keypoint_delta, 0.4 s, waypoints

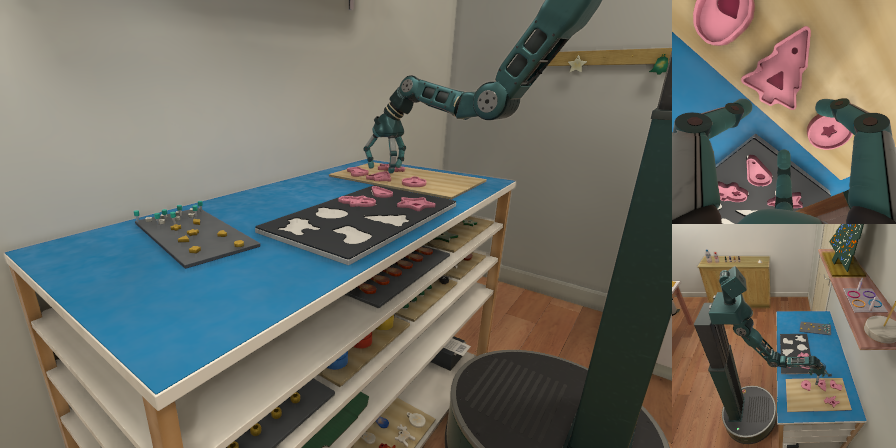R 161 271 1284, 0 100 -1, 93 0 -37, 84, tips 0 -51 153, 43 25 152, -44 25 152. Base. Camera 1115, 0 34 94, 100 1 0

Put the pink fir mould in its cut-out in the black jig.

R490512546500499510503499495t500501500i500501500m500500500 B500500499
